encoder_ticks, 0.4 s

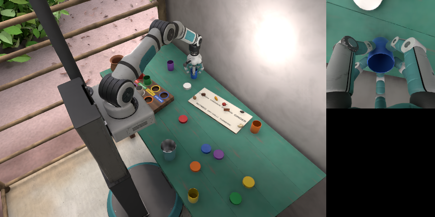R joints -26 72 59 0 49 -27, 673 296 62, -1 0 -100, 61 79 0, 43, tips 0 -28 146, 27 -8 147, 17 25 146, -18 24 146, -28 -8 146. Torso joints 890. Base. Camera -66 -694 1123, 28 59 -76, 86 -51 -9
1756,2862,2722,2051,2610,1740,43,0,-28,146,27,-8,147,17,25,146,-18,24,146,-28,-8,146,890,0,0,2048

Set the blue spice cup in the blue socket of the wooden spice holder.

1741,2702,2949,2051,2543,1755,28,0,-18,142,11,-3,139,8,12,140,-10,13,140,-12,-4,140,890,0,0,2048
